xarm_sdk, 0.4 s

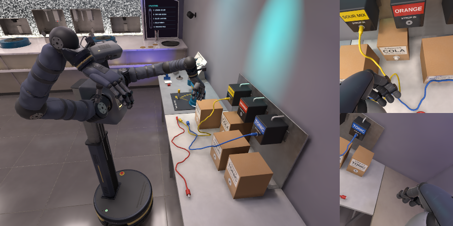R 312 -477 690, 0 0 -100, 100 0 0, 96, tips 15 -12 123, 21 106 124, 4 106 125, -13 107 122, -28 104 102. L 599 59 424, -12 -47 -87, -69 -59 41, 44, tips 15 -17 124, 21 -76 126, 4 -76 125, -12 -77 121, -28 -79 109. Base. Camera 572 -1001 1015, -11 82 -56, 99 14 0
right.set_servo_cartesian([311.6, -476.8, 690.0, 180.0, -0.1, 90.0])
right.set_gripper_position(850)
right.move_thumb(14.9, -12.1, 123.1)
right.move_index(21.1, 105.7, 124.2)
right.move_middle(3.9, 106.3, 125.3)
right.move_ring(-12.6, 106.7, 121.6)
right.move_little(-28.2, 104.4, 102.2)
left.set_servo_cartesian([599.3, 59.0, 423.8, 154.7, -14.9, -42.6])
left.set_gripper_position(389)
left.move_thumb(14.7, -17.4, 124.2)
left.move_index(21.1, -76.1, 125.5)
left.move_middle(3.7, -76.5, 125.4)
left.move_ring(-12.4, -76.7, 121.3)
left.move_little(-27.9, -79.1, 109.3)
base.move(0.0, 0.0, 0.0)

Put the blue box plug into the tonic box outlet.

right.set_servo_cartesian([311.9, -474.5, 691.4, 180.0, 0.0, 90.0])
right.move_thumb(14.9, -12.0, 123.1)
left.set_servo_cartesian([598.9, 61.8, 424.4, 154.7, -15.0, -42.5])
left.set_gripper_position(388)
left.move_thumb(14.8, -17.8, 124.2)
left.move_index(21.1, -76.2, 125.5)
left.move_middle(3.7, -76.8, 125.3)
left.move_ring(-12.3, -76.8, 121.3)
left.move_little(-28.0, -79.3, 109.3)
base.move(-0.2, 0.0, 12.1)
